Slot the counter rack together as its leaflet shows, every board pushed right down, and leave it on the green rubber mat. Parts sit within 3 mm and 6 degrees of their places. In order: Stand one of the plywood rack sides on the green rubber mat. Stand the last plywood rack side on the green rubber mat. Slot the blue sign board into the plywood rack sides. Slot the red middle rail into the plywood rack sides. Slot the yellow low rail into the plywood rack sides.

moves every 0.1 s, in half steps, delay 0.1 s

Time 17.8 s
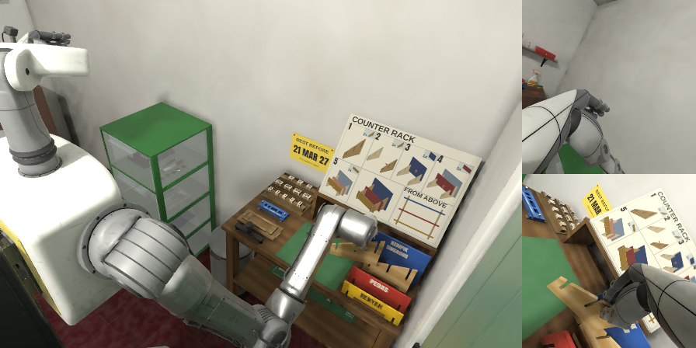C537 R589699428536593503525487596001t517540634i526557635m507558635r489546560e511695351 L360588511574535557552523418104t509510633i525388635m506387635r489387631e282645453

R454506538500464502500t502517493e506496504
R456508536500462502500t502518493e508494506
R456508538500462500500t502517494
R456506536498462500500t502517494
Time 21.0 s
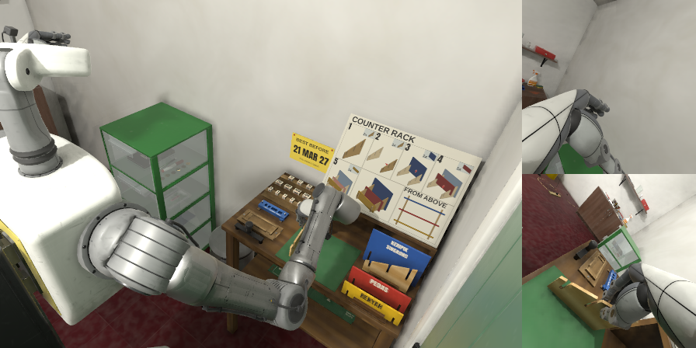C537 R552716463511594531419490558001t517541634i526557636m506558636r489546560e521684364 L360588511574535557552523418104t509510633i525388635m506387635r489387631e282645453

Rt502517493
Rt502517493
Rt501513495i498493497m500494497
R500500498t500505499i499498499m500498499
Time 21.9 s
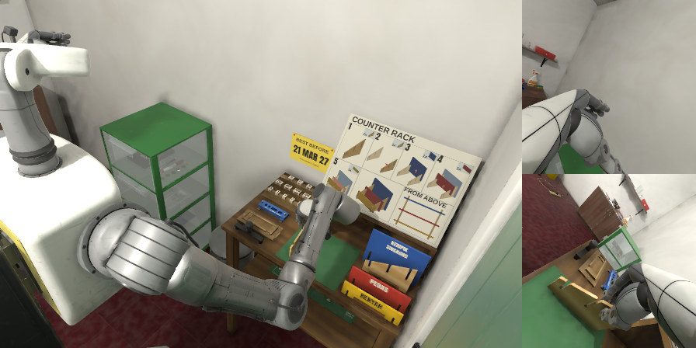C537 R552716463511594531419490558004t516538634i526559636m506559636r489546560e521684364 L360588511574535557552523418104t509510633i525388635m506387635r489387631e282645453

R500500496t499493500i500508500m500508500r500499503
Rt499493500i500509500m500508500r500498506
Rt499496500i499506500r500497507
R502494498r500499506
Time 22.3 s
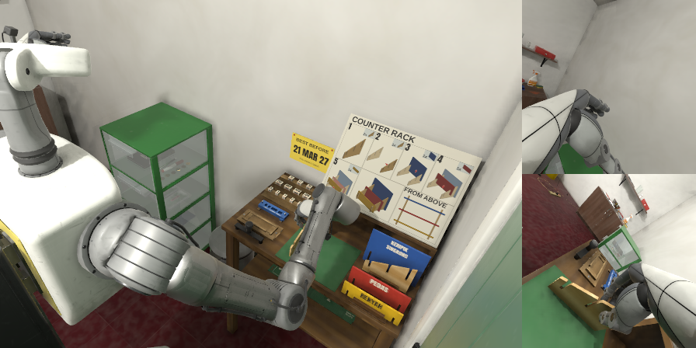C537 R552717463511594531419490558017t516533634i526566636m506566636r489545563e521685364 L360588511574535557552523418104t509510633i525388635m506387635r489387631e282645453

R502478498t500501500r500500505
R502460496r500500503
R508448488502506502500
R518448478504514502500r500500501
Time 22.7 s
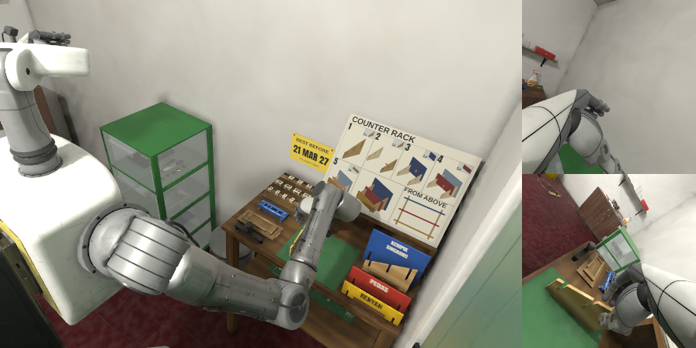C537 R552712463511594531419490558019t516532634i525568636m506568636r489544570e522684364 L360588511574535557552523418104t509510633i525388635m506387635r489387631e282645453

R530458468506524502500e498510476
R538472462506530504500e492518470
R540484462506534504500e488520468
R540494464506536504500
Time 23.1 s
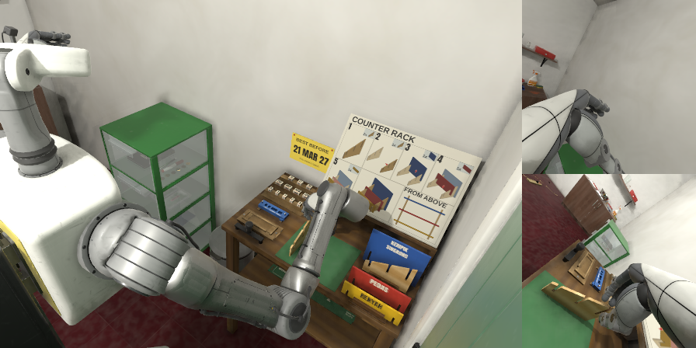C537 R558703457515593532430487570019t516533634i525568636m506568636r489544571e522685359 L360588511574535557552523418104t509510633i525388635m506387635r489387631e282645453

R540498466508538504500
R540500466508538504500
R540500466506536502500
R540500468506536502500
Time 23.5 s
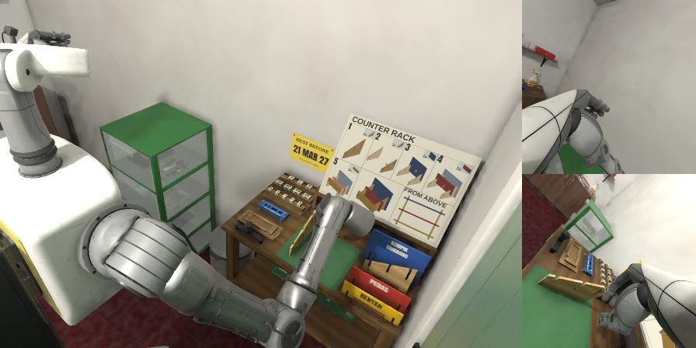C537 R566702450520592532452480586019t516533634i525568636m506568636r489544571e518690352 L360588511574535557552523418104t509510633i525388635m506387635r489387631e282645453

R540498468508536502500
R540500468508536502500e472520494
R540500468506536502500e470520500
R540500468506538502500
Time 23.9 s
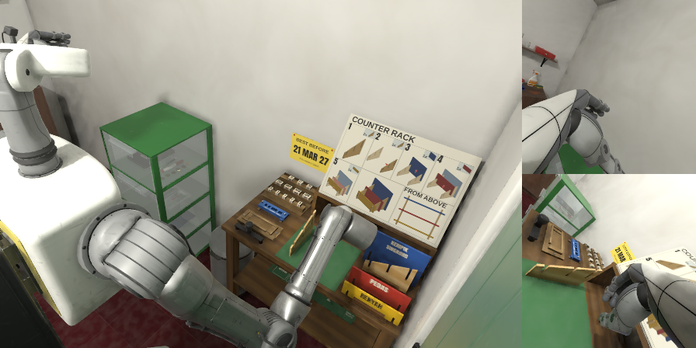C537 R576702443526591531477475594019t516533634i525568636m506568636r489544571e513694349 L360588511574535557552523418104t509510633i525388635m506387635r489387631e282645453

R540498468506538502500
R540500468506536502500
R544500468508536502500
R550502464508538502500
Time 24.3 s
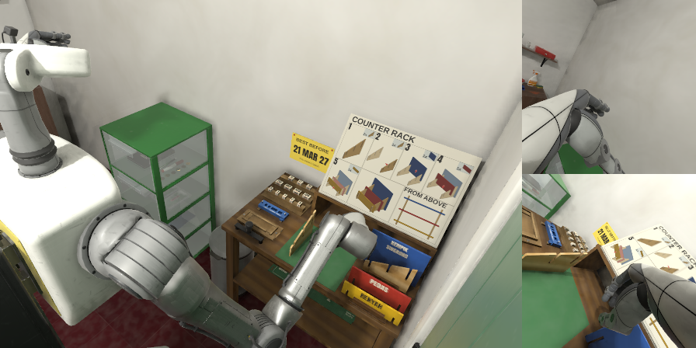C537 R585702436532591527504470595019t516533634i525568636m506568636r489544571e508697349 L360588511574535557552523418104t509510633i525388635m506387635r489387631e282645453

R564504460506538502500
R576506456506536502500e500496524
R584508454506536502500
R586510452506536502500
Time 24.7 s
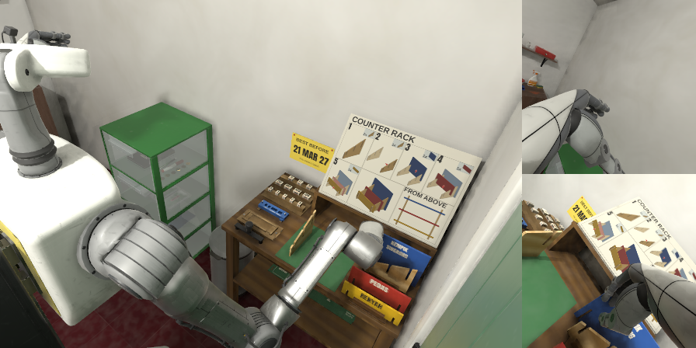C537 R598703428536590523531466589019t516533634i525568636m506568636r489544571e506698352 L360588511574535557552523418104t509510633i525388635m506387635r489387631e282645453

R578508458504534502500
R564506466504528502500
R544502478502518500500
R526500486500510498500
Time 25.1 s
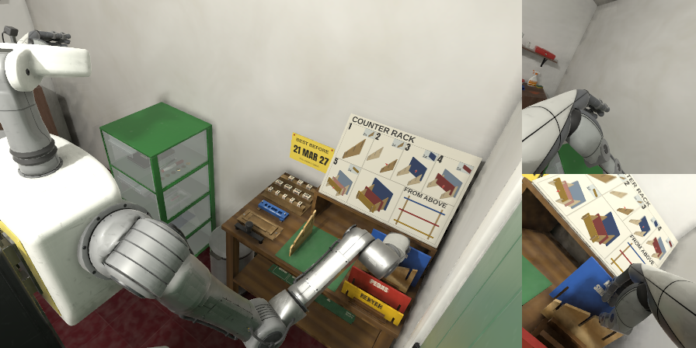C537 R615705419538591517552463577019t516533634i525568636m506568636r489544571e510695356 L360588511574535557552523418104t509510633i525388635m506387635r489387631e282645453

R512498494500506498500
hold
hold
hold
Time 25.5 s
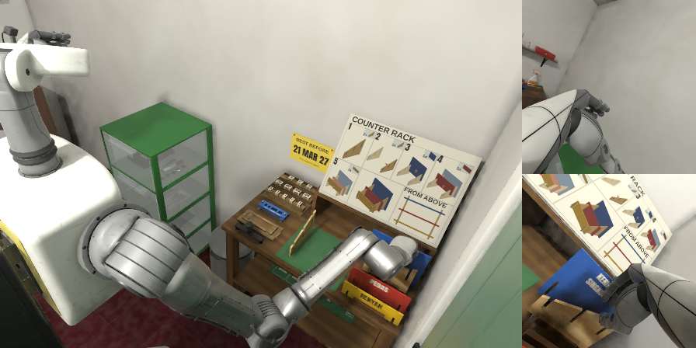C537 R619706417540590516556463574019t516533634i525568636m506568636r489544571e511695357 L360588511574535557552523418104t509510633i525388635m506387635r489387631e282645453

R500522498t500503500i500496500m500496500
R500544498t501504500i500494500m500494500
R498548496t501504500i500494500
R498536498t501504500i500494499m500494499
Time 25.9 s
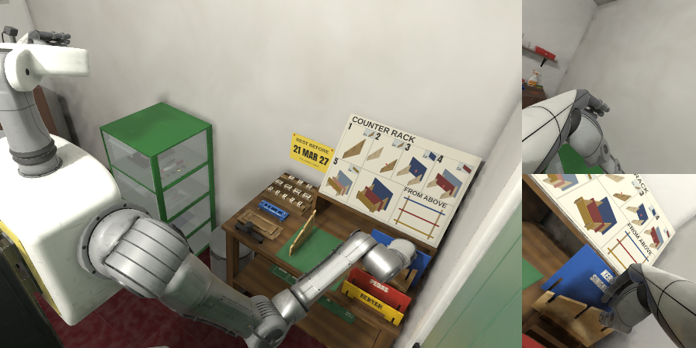C537 R619710417540590515555463574013t516535634i525565636m506565636r489544571e510695357 L360588511574535557552523418104t509510633i525388635m506387635r489387631e282645453

R500520498t501504501i500494500m500494500
Rt501504500i500495500
Rt500499500i500495500m501500500
Rt501507497i499498498m500497497r500500499
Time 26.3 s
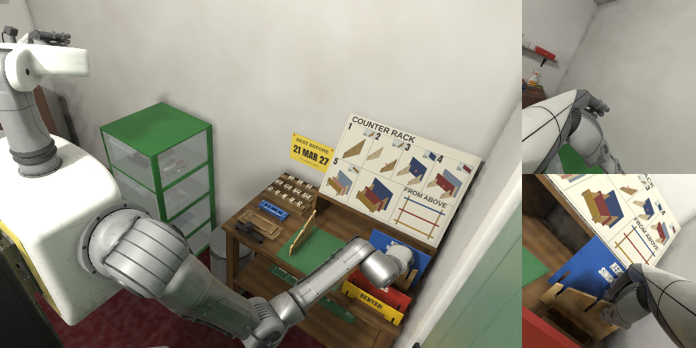C537 R619715417540590516555463574004t516538635i526558636m506560636r489544571e508696356 L360588511574535557552523418104t509510633i525388635m506387635r489387631e282645453

Rt501514495i498496497m500494496r500500497
Rt502519493i498494497m499492496
Rt502517494r500500497
Rt501516494r500500497
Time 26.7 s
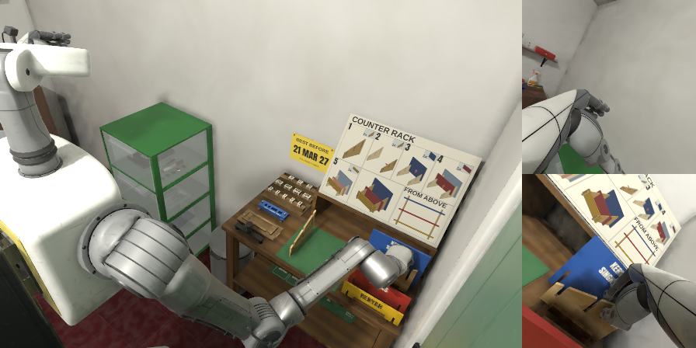C537 R619716417540590515555463575002t517540634i525558635m507559635r489544569e508696356 L360588511574535557552523418104t509510633i525388635m506387635r489387631e282645453

Rt501516495r500500497
Rt501516495r500500497
Rt501516495r500501497
Rt501516494r500501497
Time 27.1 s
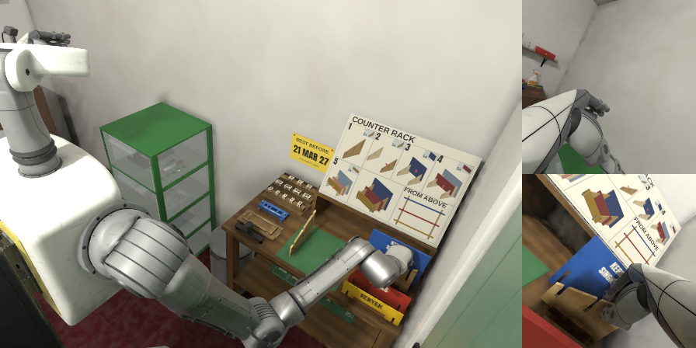C537 R619715417540590515555463575002t517540634i525558635m507559635r489544565e508696356 L360588511574535557552523418104t509510633i525388635m506387635r489387631e282645453

R498494498t501515494r500501497
R496478498502498500500t501515494
R492460498500496500500t501515495r500501498e504498502
R476446500498488500500t500515495e506498494
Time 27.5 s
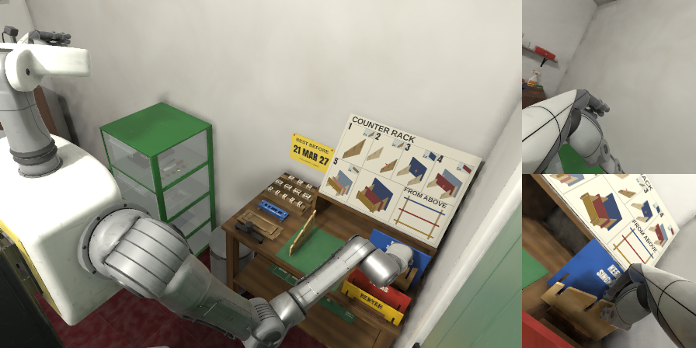C537 R618712417540590516555463575002t517540634i525558635m507559635r489545561e509696356 L360588511574535557552523418104t509510633i525388635m506387635r489387631e282645453

R456440508498480500500t500515495r500501499
R434448518496472500500t500516495
R422462526496464500500t500516495m500494498
R422474530494460500500t500516494i498493497
